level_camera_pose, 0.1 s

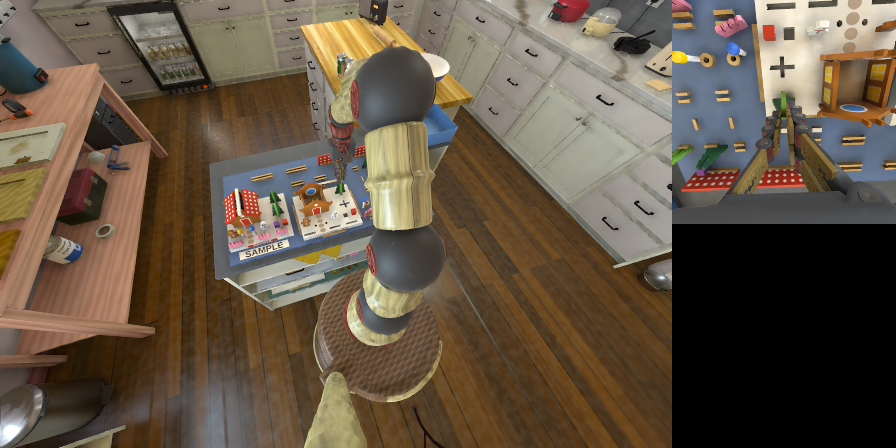R 20 703 628, 0 100 -3, -95 -1 -30, 6. Base. Camera 836, 0 87 50, 100 0 0
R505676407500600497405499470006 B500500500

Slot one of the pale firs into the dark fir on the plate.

R505678407500600497405499470000
